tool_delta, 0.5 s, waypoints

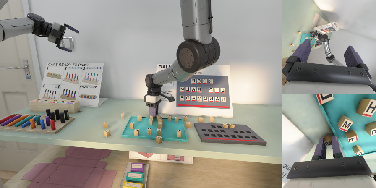R 66 324 790, -1 100 0, -42 0 -91, 19. L -350 -44 862, 85 42 31, 40 -91 12, 94. Base. Camera 1151, 0 27 96, 100 0 0

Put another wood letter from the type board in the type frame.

R524501458500501497482 L500500500 B500500500
